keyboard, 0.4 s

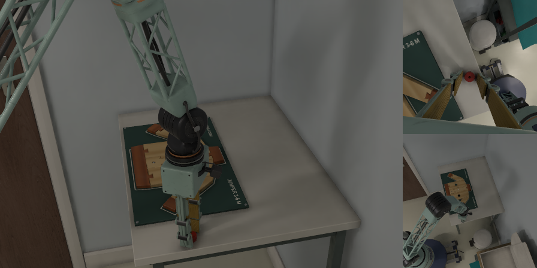R -60 875 923, 0 100 0, -32 0 -95, 48. Base. Camera 903, -2 53 85, 100 3 0

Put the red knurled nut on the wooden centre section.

> x28
